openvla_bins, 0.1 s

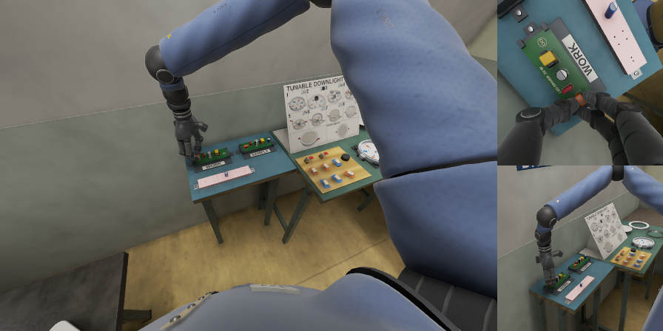R -230 -49 719, 2 71 70, -29 67 -68, 0, tips 0 -13 176, 15 13 178, -15 6 176. Camera 555, 0 -67 -74

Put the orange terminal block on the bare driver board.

128 129 128 131 129 129 0 128 128 128 128 128 128 128 128 128
